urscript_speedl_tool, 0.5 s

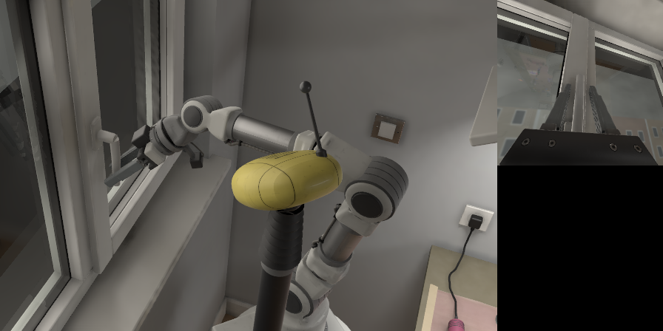R -195 948 993, -70 71 5, -8 0 -100, 36. Camera 2377, 5 67 74, 100 -8 0

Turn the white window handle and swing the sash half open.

speedl(in_tool([0.000, 0.001, 0.015, 0.00, 0.00, 0.00]), a=5)
rq_move(142)
